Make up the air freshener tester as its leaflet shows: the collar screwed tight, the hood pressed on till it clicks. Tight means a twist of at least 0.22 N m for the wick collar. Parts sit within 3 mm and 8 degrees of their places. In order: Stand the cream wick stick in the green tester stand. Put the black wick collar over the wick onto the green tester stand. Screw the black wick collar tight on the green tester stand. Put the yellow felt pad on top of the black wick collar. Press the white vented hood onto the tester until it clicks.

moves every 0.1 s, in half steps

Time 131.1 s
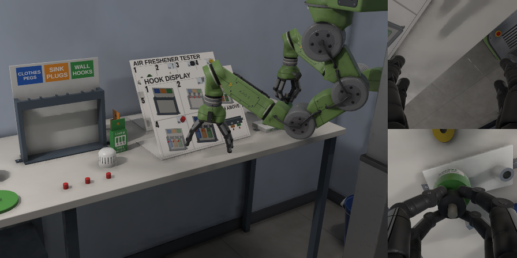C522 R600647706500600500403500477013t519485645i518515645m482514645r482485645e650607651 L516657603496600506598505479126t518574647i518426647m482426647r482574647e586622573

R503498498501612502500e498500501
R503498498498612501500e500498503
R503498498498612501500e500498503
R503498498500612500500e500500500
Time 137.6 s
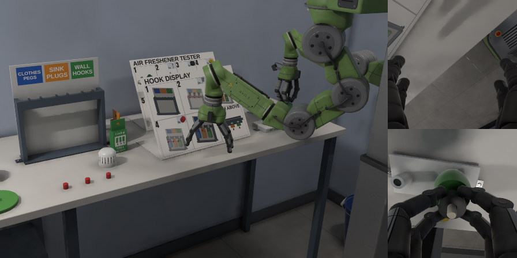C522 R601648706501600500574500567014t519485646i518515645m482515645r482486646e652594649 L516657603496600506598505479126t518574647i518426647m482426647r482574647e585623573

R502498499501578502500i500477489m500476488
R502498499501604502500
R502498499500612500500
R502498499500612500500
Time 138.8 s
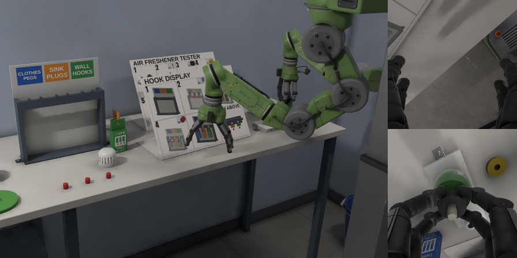C522 R600648706500600500506500400014t519485645i518515645m482515645r482486645e650607651 L516657603496600506598505479126t518574647i518426647m482426647r482574647e585623573

R503498498500612500500e497500502
R503498498500612500500e498498501
R503498498500612500500e500500500
R503498498500610500500e500498500
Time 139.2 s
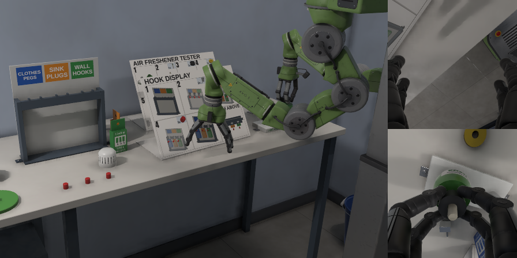C522 R600648706500600500440500420013t519485645i518515645m482515645r482486645e650607651 L516657603496600506598505479126t518574647i518426647m482426647r482574647e585623573

R503498498500610500500e500498500
R503498498501612502500e500500500
R503498498501612502500
R503498498500612500500e497502502
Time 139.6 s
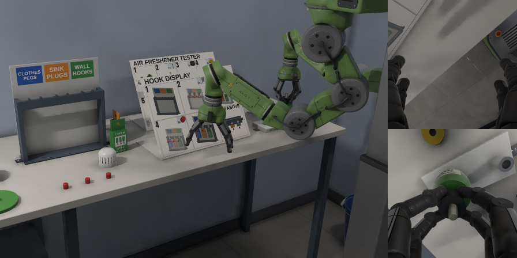C522 R600648706500600500401500487013t519485645i518515645m482515645r482486645e650608651 L516657603496600506598505479126t518574647i518426647m482426647r482574647e586623573

R503498498500612500500e498494501
R503498498500612500500
R503498498501612502500
R502498499501612502500
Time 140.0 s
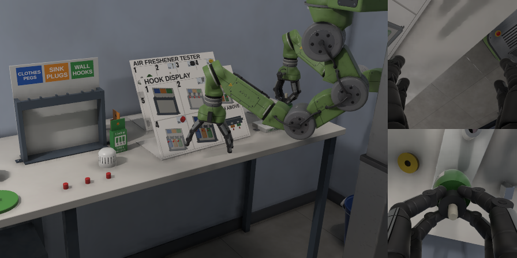C522 R600648706500600500422500562013t519485645i518515645m482515645r482486645e650609651 L516658603497600506598505479126t518574647i518426647m482426647r482574647e586623573

R502498499500610500500
R502498499500610500500i501477489m501476488r501524488
R502498499500608500500
R502498499501576502500
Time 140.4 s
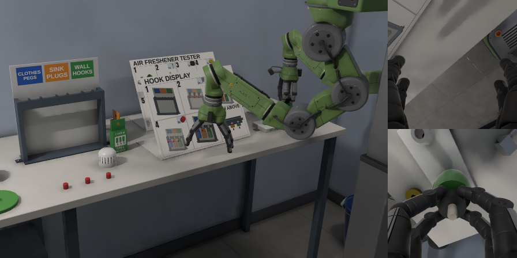C522 R600648706500600500498500600013t519485645i518515645m482515645r482486645e649613652 L516657603496600506598505479126t518574647i518426647m482426647r482574647e586623573

R503498498501534502500
hold
hold
Rt499515493i501480491m501479491r501521491
Rt500506498i500491497m500491497r500509497
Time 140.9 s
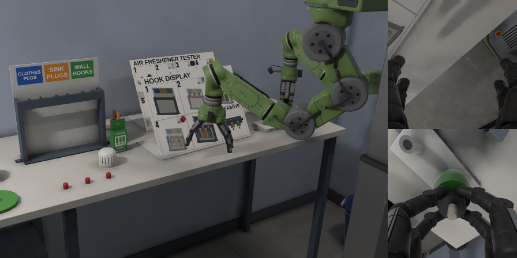C522 R601648706500600500513500599015t519484646i518516646m482515646r482485646e649614652 L516657603496600506598505479126t518574647i518426647m482426647r482574647e586623573

Rt500499500i500500501m500501500r500499500
R502498499t500499500i500501500
R502498499t500498500i500501500m500501500r500499500
Rt500498500i500501499m500501500r500499500
Rt500496500i500504500m500504500r500496500
Rt499493500i500508500m500507500r500492500
Ri500509500m500508500r500491500
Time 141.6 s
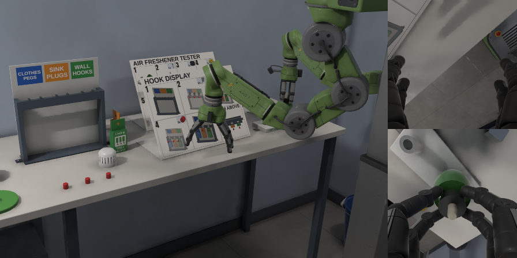C522 R600648706500600500513500599026t519479646i518521646m482520646r482480646e649614652 L516657603496600506598505479126t518574647i518426647m482426647r482574647e586623573

Ri500505500m500505500r500494500
R502498499500498500500i500501500r500498500
R502498499500466500500
R502498499500424500500t500500501m500500501
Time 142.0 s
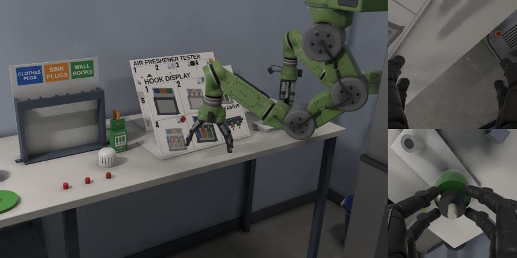C522 R600648706500600500505500600034t518475646i518525646m482525646r482474646e649613652 L516657603496600506598505479126t518574647i518426647m482426647r482574647e586623573

R504500499500398500500
R504498499500392500500
R502498499500392500500
R502498499500392500500
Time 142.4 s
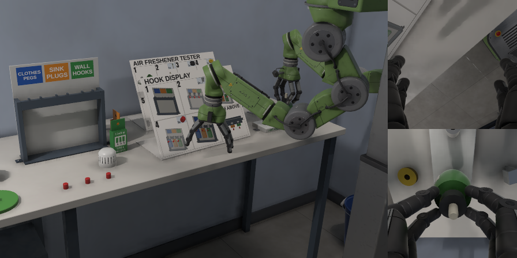C522 R601648706500600500443500582034t518475647i518525646m482525647r482475646e650610651 L516657603496600506598505479126t518574647i518426647m482426647r482574647e586623573

R502500499500392500500
R502500499500394500500
R502498499500394500500
R502498499500392500500
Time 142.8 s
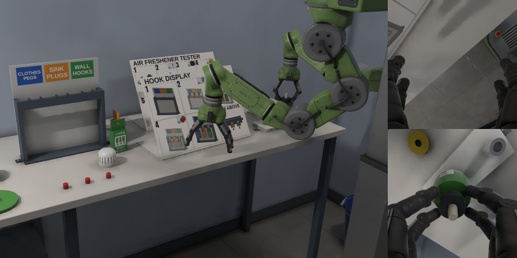C522 R600648706500600500400500510034t518475647i518525646m482525647r482475646e650607651 L516657603496600506598505479126t518574647i518426647m482426647r482574647e586623573

R503498498500392500500
R503498498500392500500
R503498500500392500500
R502498499500392500500
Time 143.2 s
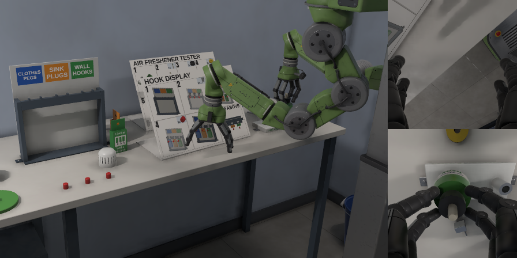C522 R601648706500600499422500437034t518475647i518525646m482525647r482475646e651603650 L516657603496600506598505479126t518574647i518426647m482426647r482574647e586623573

R502498499500392500500
R502500499500392500500
R502500499501392502500
R502498499501394502500
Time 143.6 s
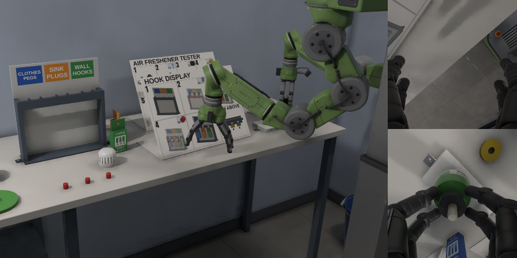C522 R600648706500600499489499401033t518475647i518525646m482525647r482475646e651599650 L516657603496600506598505479126t518574647i518426647m482426647r482574647e586623573

R503498498500394500500
R502498499502396499500e500490500
R502498499500426500500
R502498499500468500500
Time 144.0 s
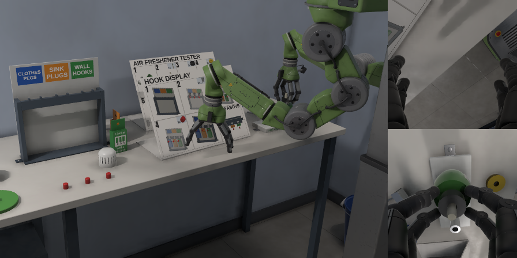C522 R600648706500600500551500414033t518475647i518525646m482525647r482475646e652597649 L516657603496600506598505479126t518574647i518426647m482426647r482574647e586623573

hold
hold
Rt500505500i500496501m500495500r500504501
Rt500511500i500491501m500489500r500509501
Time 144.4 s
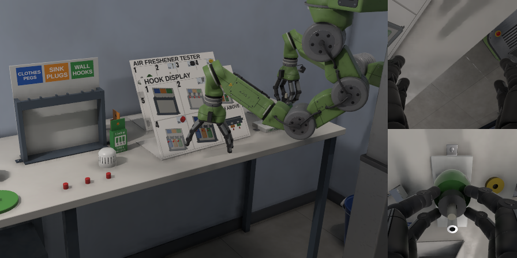C522 R600648706500600500556499417032t518476647i518524646m482524647r482475646e652597649 L516657603496600506598505479126t518574647i518426647m482426647r482574647e586623573

Rt500506500i500490500m500494500r500511500
Rt500506500i500494500m500494500r500506500
Rt500504499i500496499m500496499r500503499
Rt500510496i500487495m500487495r500511495
Rt500514493i500480491m500481491r500518491
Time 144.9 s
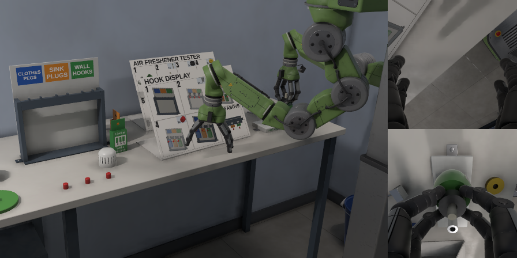C522 R600648706500600500556499417017t518484647i518517647m482516647r482483647e652597649 L516657603496600506598505479126t518574647i518426647m482426647r482574647e586623573

Rt500513494i500482492m500483493r500517493
R502498499501516502500t500513495i500482492m500483493r500517493
R503498498501556502500
R503498498500594500500i500482492m500483493
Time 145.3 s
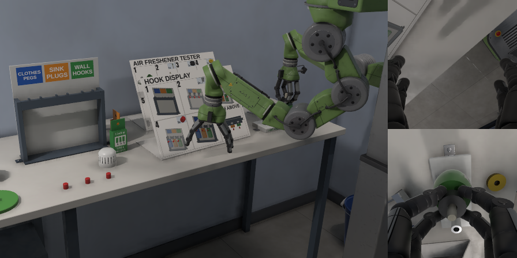C522 R600648706500600500542500409014t519485646i518515646m482515646r482485646e652598649 L516657603496600506598505479126t518574647i518426647m482426647r482574647e586623573

R502498499500610500500t499513494i500481491m500481492r500519492
R502498499500614500500t499515493i500478490m500479490r500521490
R502498499500614500500t499517492i500476488m500477489r500524489
R502498499500612500500t499518492i500475488m500475488r500525488
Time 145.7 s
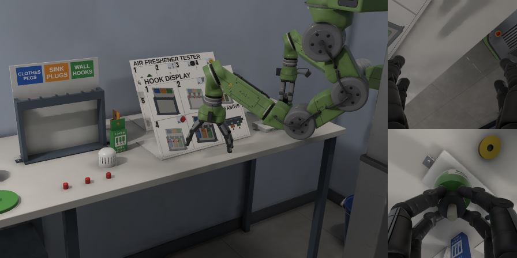C522 R600648706500600500464500407013t519486646i518515646m482514646r482485646e651603650 L516657603496600506598505479126t518574647i518426647m482426647r482574647e586623573

R503498498500612500500
R503498498501612502500
R503498498501614502500
R503498498500614500500e496510505
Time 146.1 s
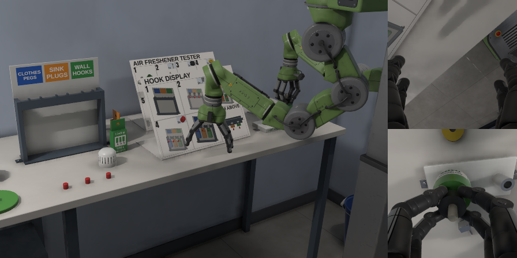C522 R600648706500600500408500462013t519486646i518515646m482514646r482485646e650608651 L516657603496600506598505479126t518574647i518426647m482426647r482574647e586623573

R502498499498612501500e498500504
R503498498500612500500
R503498498501612502500e498504501
R502498499501596502500
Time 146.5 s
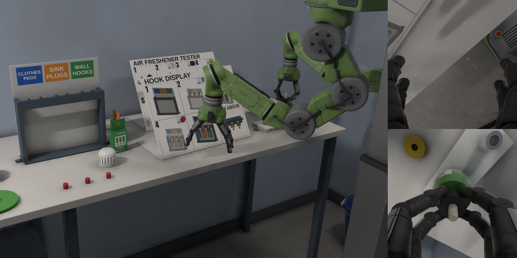C522 R600649706500600500408500540012t519486646i518515646m482514646r482486645e650609651 L516657603496600506598505479126t518574647i518426647m482426647r482574647e586622573

R502498499500556500500e500494500 Le498502501
Rt499517492i501477489m501475488r501522490
Ri501478489m501476488r501521490
hold
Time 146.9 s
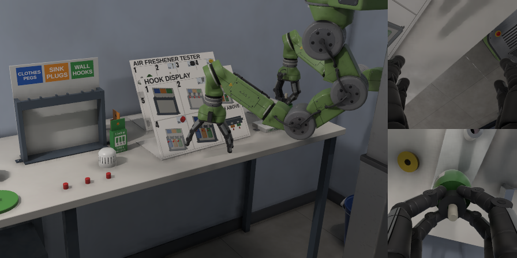C522 R600649706500600500420500560012t519485646i518514646m482515646r482487645e650608651 L516657603496600506598505479126t518574647i518426647m482426647r482574647e586623573

Rt500511496i500487495m500485494r500513495
Rt500502499i500498499m500497499r500502499
Rt500499500i500501500m500501500r500499500
Rt500499500i500501500m500501500r500499500
Rt500499500i500501500m500501500r500499500
Rt500498500i500502500m500502500r500498500
